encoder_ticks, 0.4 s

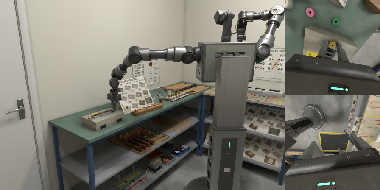R joints -29 147 61 114 -79 48 99, 418 -259 532, 0 0 -100, 90 -44 0, 110. L joints 30 95 -86 65 -38 25 -140, 163 814 88, 0 0 -100, -53 -85 0, 31. Torso joints 892. Base. Camera -1510 580 635, 97 0 -25, 0 -100 -1
1716,3719,2746,3348,1152,2596,3172,110,2386,3129,1069,2787,1617,2331,460,31,892,0,0,2048

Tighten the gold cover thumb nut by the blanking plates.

1716,3719,2746,3348,1152,2597,3172,110,2425,3129,1038,2782,1609,2332,1041,31,892,0,0,2048
